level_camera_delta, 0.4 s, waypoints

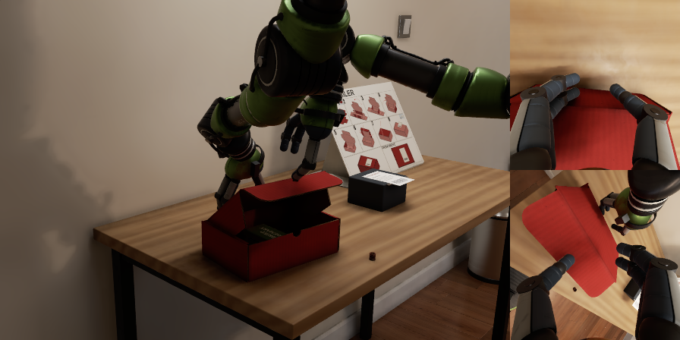R 77 278 1069, -33 84 43, -13 -49 86, 60, tips 0 -39 145, 12 39 146, -12 38 147. L -29 428 1203, -8 98 21, 77 -7 63, 44, tips 0 31 145, 12 -30 147, -12 -30 147. Base. Camera 501, 0 27 96, 100 -1 0

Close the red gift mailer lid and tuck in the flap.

R498549503500500500501t500500500i500500500m500501500 L501500500500500500501t500500500i500500500m500500500 B500500500
